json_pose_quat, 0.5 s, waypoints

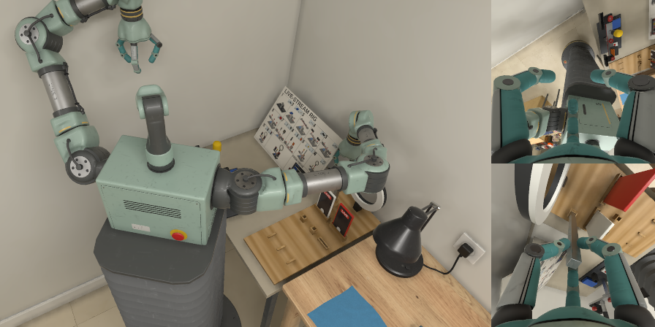R 462 -551 243, 0 0 -100, -64 77 0, 15, tips 0 -14 146, 14 8 146, -15 8 146. L 362 171 651, -1 0 -100, 69 -72 -1, 59, tips 0 38 139, 32 -19 139, -32 -19 139. Base. Camera -613 -287 1340, 68 7 -73, 17 -98 6
{"right": {"position": [0.462, -0.551, 0.243], "rotation": [0.001, -0.342, 0.940, 0.001], "gripper": 0.015, "thumb": [0.000, -0.014, 0.146], "index": [0.014, 0.008, 0.146], "middle": [-0.015, 0.008, 0.146]}, "left": {"position": [0.362, 0.171, 0.651], "rotation": [0.002, -0.928, -0.372, 0.005], "gripper": 0.059, "thumb": [0.000, 0.038, 0.139], "index": [0.032, -0.019, 0.139], "middle": [-0.032, -0.019, 0.139]}, "base": [0.000, 0.000, 0.000]}

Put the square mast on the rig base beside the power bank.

{"right": {"position": [0.462, -0.551, 0.265], "gripper": 0.000, "thumb": [0.000, -0.003, 0.140], "index": [-0.001, 0.001, 0.137], "middle": [0.000, 0.000, 0.137]}, "left": {"position": [0.363, 0.171, 0.651], "rotation": [0.001, -0.928, -0.372, 0.005], "thumb": [0.000, 0.038, 0.140], "index": [0.033, -0.019, 0.139]}}
